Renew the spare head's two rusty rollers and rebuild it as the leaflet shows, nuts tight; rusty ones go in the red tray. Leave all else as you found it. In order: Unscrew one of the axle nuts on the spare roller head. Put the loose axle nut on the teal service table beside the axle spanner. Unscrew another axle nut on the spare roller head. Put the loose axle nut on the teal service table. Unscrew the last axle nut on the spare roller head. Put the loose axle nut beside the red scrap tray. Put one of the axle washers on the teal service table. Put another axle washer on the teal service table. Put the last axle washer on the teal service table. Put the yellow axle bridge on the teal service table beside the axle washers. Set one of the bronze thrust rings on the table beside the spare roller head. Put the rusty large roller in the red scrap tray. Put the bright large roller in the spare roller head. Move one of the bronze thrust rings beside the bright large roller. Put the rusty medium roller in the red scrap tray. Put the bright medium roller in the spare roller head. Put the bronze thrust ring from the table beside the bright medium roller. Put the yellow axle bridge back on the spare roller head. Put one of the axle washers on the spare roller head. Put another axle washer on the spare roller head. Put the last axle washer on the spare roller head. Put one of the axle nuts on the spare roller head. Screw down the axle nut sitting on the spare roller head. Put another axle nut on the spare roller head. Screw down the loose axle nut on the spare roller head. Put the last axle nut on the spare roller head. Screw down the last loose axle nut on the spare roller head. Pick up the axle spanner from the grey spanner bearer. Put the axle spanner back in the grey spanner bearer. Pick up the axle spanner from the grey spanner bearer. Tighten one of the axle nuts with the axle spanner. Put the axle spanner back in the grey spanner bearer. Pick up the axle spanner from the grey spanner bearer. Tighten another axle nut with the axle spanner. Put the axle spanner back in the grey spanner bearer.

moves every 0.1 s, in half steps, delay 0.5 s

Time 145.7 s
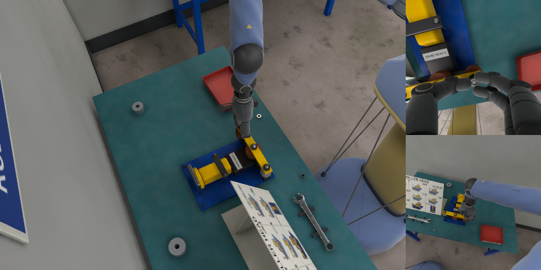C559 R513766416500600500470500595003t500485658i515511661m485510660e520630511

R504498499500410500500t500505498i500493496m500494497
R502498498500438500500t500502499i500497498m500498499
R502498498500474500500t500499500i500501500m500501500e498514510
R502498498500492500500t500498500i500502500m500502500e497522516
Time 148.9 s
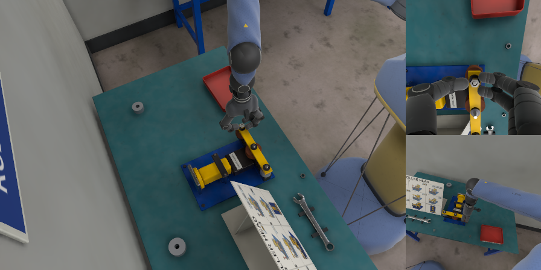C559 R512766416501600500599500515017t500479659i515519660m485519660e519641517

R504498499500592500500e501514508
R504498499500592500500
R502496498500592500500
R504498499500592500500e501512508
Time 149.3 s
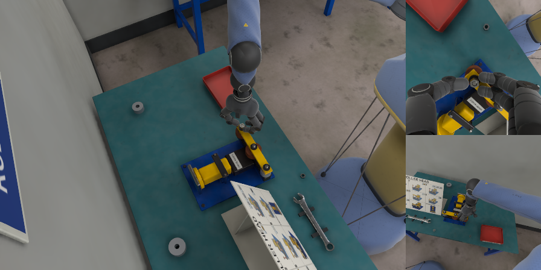C559 R512766417500600500585500447017t500479659i515519660m485519660e519644517

R504498499500590500500
R505498497500590500500e500512502
R505498497500592500500
R502498498500590500500t500502500i500498500m500497500e501512508
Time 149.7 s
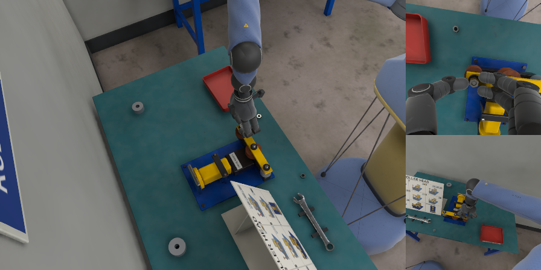C559 R513766417500600500530500405017t500479659i515519660m485519660e519647519

R502498498500560500500t500505500i500495500m500495500e501500504
R504496499500526500500m500495500e502488500
R504496499500508500500t500504500i500495500m500495500e504482503
R502496498500504500500t500498500i500495500m500495500e503484496
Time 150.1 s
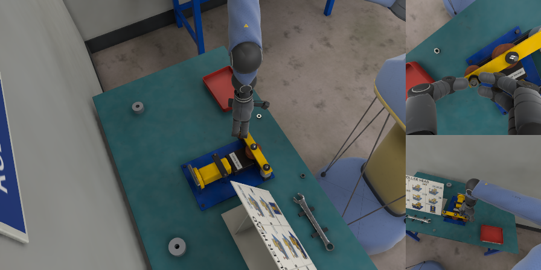C559 R513766417500600500461500408017t500479659i515519660m485519660e519648519

Ri500495501m500495500e502492500
R502498498500502500500i500495500m500494499
R502498498500504500500i500495500m500495500
Rt500503499i500499499m500498499
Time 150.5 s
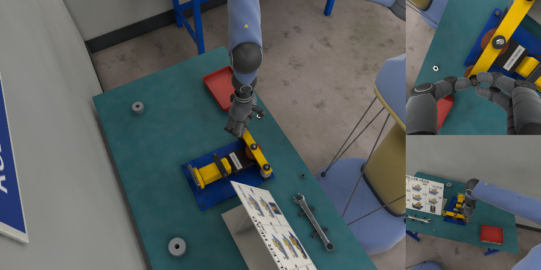C559 R513766417500600500436500423009t500483659i515514660m485514660e519646518

R504498501500470500500t500507497i500498498m500497498
R504498501500430500500t500511495i500495496m500494496e503494507
R502496500500410500500i500493496
R502496498500406502500m500493496e502492498
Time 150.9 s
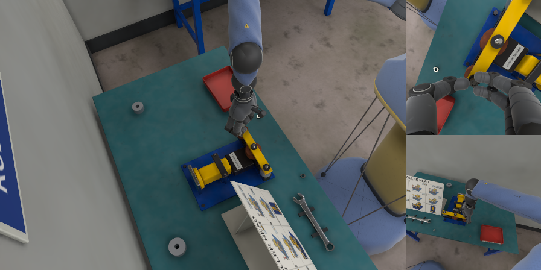C559 R513766416500600500434500425007t500481659i515509660m485510661e519644517

R502496498500406502500i500492496m500493496
R502496498500404500500e502492500
R500496500500406500500
R500496498500406500500e502492500
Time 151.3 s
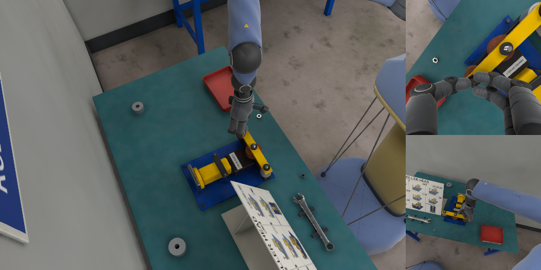C559 R513766417500600500472500404002t500485658i515510660m485509660e519643517

R502496498500406500500
R502496498500406502500e502490498
R500496498500408502500
R502496498502412500500e498508500
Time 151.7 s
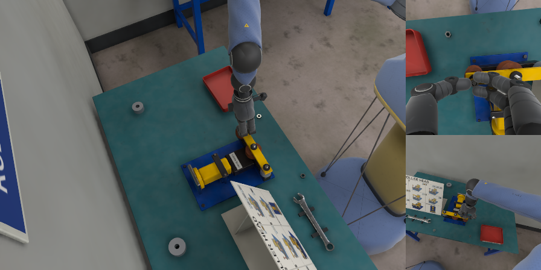C559 R513766417500600500543499410002t500485658i515509660m485509660e519641517

R502496498500412500500
R500496498500408500500e502498502
R502496498500406502500
R502496498500406502500e502490498
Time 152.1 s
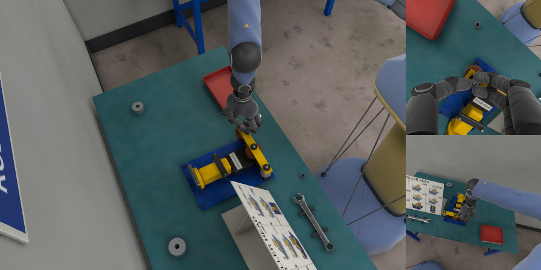C559 R512766417500600500592500461002t500485658i515509660m485509660e520638516

R502496498500406500500
R502496498500406500500e501490494
R502496498500406500500
R502496498500406500500e502486498
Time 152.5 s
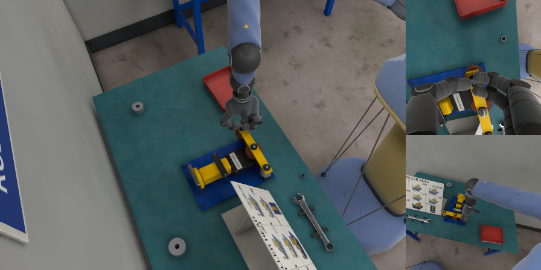C559 R512766416500600500596500529001t500485658i515508660m485509660e520638515

R502496498500404500500
R502496498500404502500
R502496498500406502500e502490498
R502496498500406500500
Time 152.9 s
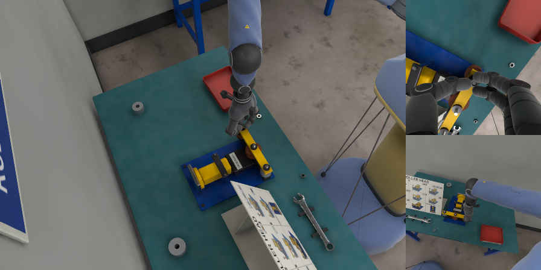C559 R512766416501600500552500585001t500485658i515508660m485509660e520635513

R502496498500406500500e503490496
R504496501500406500500
R504496501500406500500e504488499
R504498501500406500500
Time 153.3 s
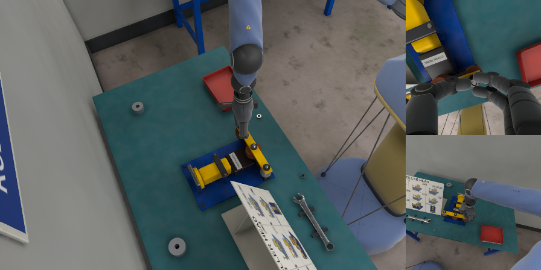C559 R513766416500600500482500598001t500485658i515508660m485509660e520632512

R504496499500426500500
R502496498500458500500e500506510
R502494498500478500500
R502494498500484500500
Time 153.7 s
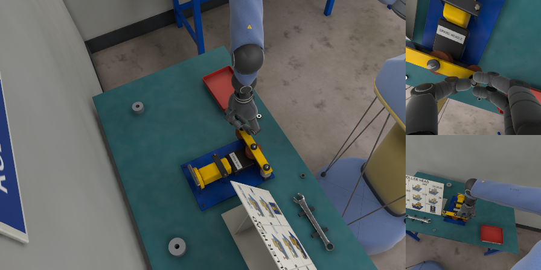C559 R513766416500600500421500561001t500485658i515508660m485509660e521629511

R502492498500484500500t500505498i500495497m500495498
R504492499500486500500
R504494499500490500500
hold
